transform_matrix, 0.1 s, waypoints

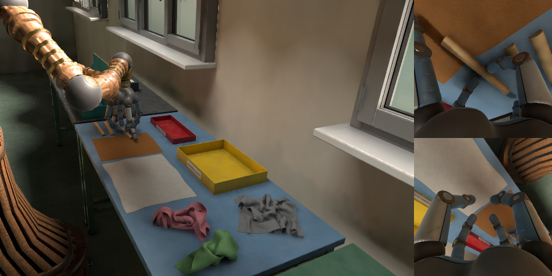R 469 -243 219, 0 0 -100, 0 100 0, 54, tips 0 -37 179, 36 0 179, 0 36 179, -36 0 179. L 598 171 10, 0 0 -100, -100 -8 0, 34, tips 0 27 163, 145 0 159, 0 -26 163, -146 0 157. Base. Camera 49 -1652 808, 48 78 -40, 87 -50 6
right matrix: -1.000 0.000 -0.003 0.469 0.000 1.000 0.000 -0.243 0.003 0.000 -1.000 0.219; gripper: 0.054; thumb: 0.000 -0.037 0.179; index: 0.036 0.000 0.179; middle: 0.000 0.036 0.179; ring: -0.036 0.000 0.179
left matrix: 0.082 -0.997 0.004 0.598 -0.997 -0.082 -0.001 0.171 0.001 -0.004 -1.000 0.010; gripper: 0.034; thumb: 0.000 0.027 0.163; index: 0.145 0.000 0.159; middle: 0.000 -0.026 0.163; ring: -0.146 0.000 0.157
base: 0.000 0.000 0.000

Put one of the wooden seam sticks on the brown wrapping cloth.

right matrix: -1.000 0.000 -0.002 0.469 0.000 1.000 -0.001 -0.243 0.002 -0.001 -1.000 0.219; index: 0.037 0.000 0.179; middle: 0.000 0.037 0.179; ring: -0.037 0.000 0.179
left matrix: 0.070 -0.998 -0.003 0.598 -0.998 -0.070 0.001 0.171 -0.001 0.002 -1.000 0.006; index: 0.146 0.000 0.158; middle: 0.000 -0.027 0.163
